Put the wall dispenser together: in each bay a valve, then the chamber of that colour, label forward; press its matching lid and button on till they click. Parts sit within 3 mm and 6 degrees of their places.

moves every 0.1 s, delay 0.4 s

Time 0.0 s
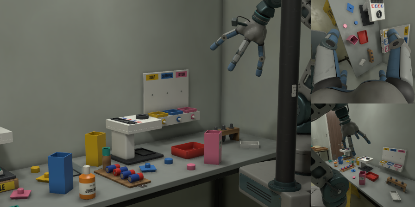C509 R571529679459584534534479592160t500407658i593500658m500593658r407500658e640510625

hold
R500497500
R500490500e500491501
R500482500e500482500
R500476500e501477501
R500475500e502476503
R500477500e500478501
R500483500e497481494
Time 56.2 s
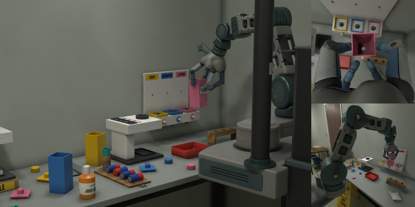C509 R550563763469589533595532504055t500453657i550500657m500527652r473500653e602495676

R491512525
R495509513
R498505506i476501495
Ri476501495
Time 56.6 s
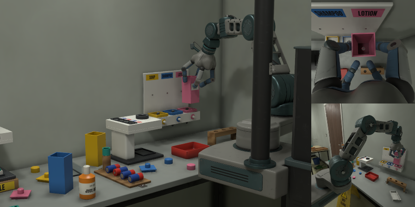C509 R543563783471589536594533495055t500453657i550500657m500527652r473500653e592501693

R500501500i476501495
Ri476501494
Ri476501494
Ri476501494
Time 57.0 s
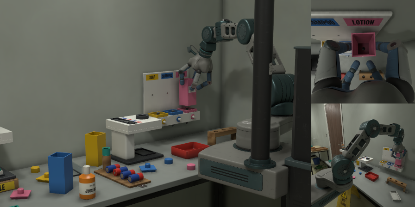C509 R541567788471589536594533495055t500453657i550500657m500527652r473500653e589505699

Ri476502494
Ri476502494
R499500500i476502494
R498501501501501500500i476502494
R497503501501502500500i476502494
R498506500501502501500i476502494
R498510500501502501500i476502494
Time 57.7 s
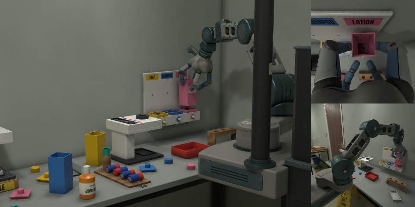C509 R541567788471588537594533495055t500453657i550500657m500527652r473500653e589505699

R500512500i476502494
R500511500i476502494
R500510500i476502494
R500509500i476502494e501506502
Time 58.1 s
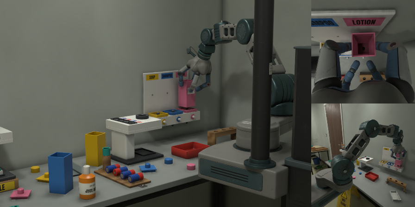C509 R539569789471588538594534494055t500453657i550500657m500527652r473500652e588505699

R500507500i476502494
R500504500i476502494
Ri476502494
Ri476502494
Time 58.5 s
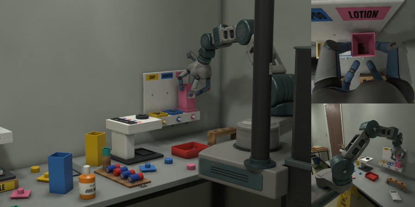C509 R539574789472588539594534493055t500453657i550500657m500527652r473500653e588506699

Ri476502494
Ri476502494
Ri476502494
Rt500507499i488501498
R500500500t500499500i499500500
R500499500t500498500i502500500m500502500r498500500
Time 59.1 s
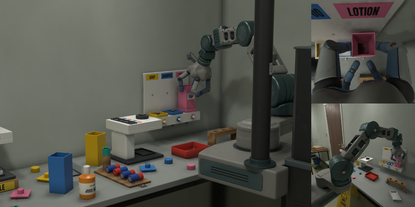C509 R539575789471587539594534493055t500453657i550500657m500527652r473500653e588507699

Rt500496500i504500500m500505501r495500501
R499498500t500490500i509500500m500519503r481500503
R500498499t500486500i513500499m500525504r475500504
R501497499t500492500i509500499m500523503r477500503
R502495498t500500501i500500499m500515502r485500502
R502491497i495500500r492500501
R503485495m500504501
